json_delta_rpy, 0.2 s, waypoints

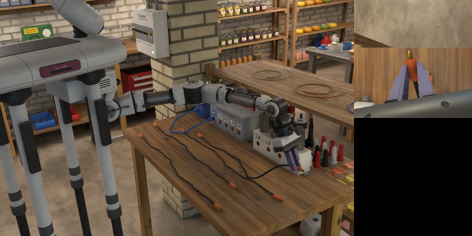R 595 -658 155, 1 -40 -91, -100 1 -2, 15. Base. Camera -484 -1316 858, 59 71 -38, 75 -66 -6

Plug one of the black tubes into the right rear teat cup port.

{"arm": {"position": {"x": 5.0, "y": 35.8, "z": -11.0}, "rotation": {"roll": 0.0, "pitch": 0.0, "yaw": 17.1}, "grip": 0.00}}
